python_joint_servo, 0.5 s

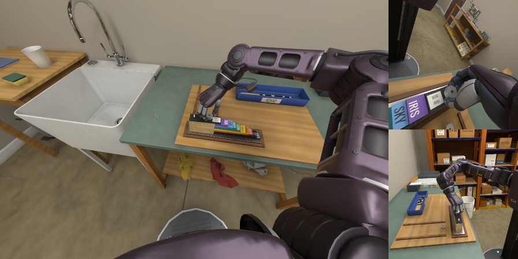R joints 111 49 -113 97 138 -67 -73, 448 -129 959, 0 0 -100, -30 96 0, 20, tips 12 23 104, 20 56 105, 5 55 105, -8 34 54, -18 33 48. Torso joints 590. Base. Camera 126 -16 1305, 61 -11 -79, -18 -98 0
arm.servo_j([1.932, 0.853, -1.970, 1.691, 2.407, -1.174, -1.267])
arm.gripper.move(0.020)
arm.move_thumb(0.012, 0.023, 0.104)
arm.move_index(0.020, 0.056, 0.105)
arm.move_middle(0.005, 0.055, 0.105)
arm.move_ring(-0.008, 0.034, 0.054)
arm.move_little(-0.018, 0.033, 0.048)
torso.move(0.590)
base.move(0.000, 0.000, 0.000)

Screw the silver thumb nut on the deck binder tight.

arm.servo_j([2.317, 0.922, -2.394, 2.107, 1.820, -0.562, 0.053])
arm.gripper.move(0.005)
arm.move_thumb(0.014, 0.036, 0.101)
arm.move_index(0.019, 0.050, 0.103)
arm.move_middle(0.005, 0.049, 0.102)
arm.move_ring(-0.008, 0.034, 0.051)
arm.move_little(-0.017, 0.034, 0.045)
